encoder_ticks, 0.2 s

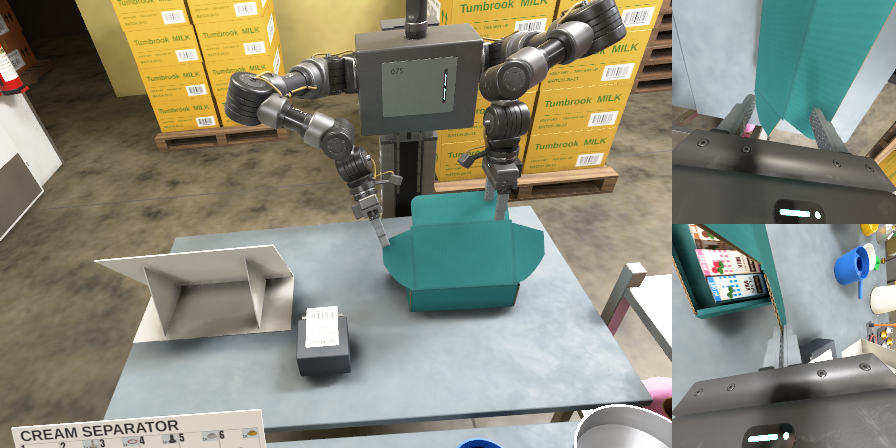R joints 107 33 -120 121 -41 -31 -106, 567 -138 966, 56 31 -77, 81 -2 59, 2. L joints 120 13 -116 96 -68 22 -99, 552 123 1048, 8 0 -100, -100 0 -8, 76. Torso joints 726. Base. Camera 1363 -185 1685, -77 -7 -63, -1 100 -9
3262,2418,683,3426,1584,1696,841,2,3413,2201,725,3140,1278,2304,923,76,726,0,0,2048

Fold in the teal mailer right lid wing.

3262,2417,684,3422,1584,1697,844,0,3388,2209,725,3168,1288,2281,942,76,726,0,0,2048
